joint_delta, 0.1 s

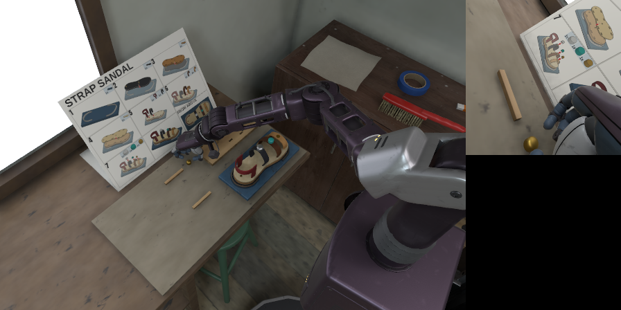R joints 64 46 -89 78 65 -33 16, 578 -202 24, 0 0 -100, 90 43 0, 15, tips 14 20 90, 14 58 91, 6 37 62, -8 33 56, -18 33 50. Torso joints 733. Base. Camera 137 290 960, 30 -50 -81, -84 -54 3

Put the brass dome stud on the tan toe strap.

R492494500491495508501501t500500500i500500500m500500500r500501499l501500499 B500500500
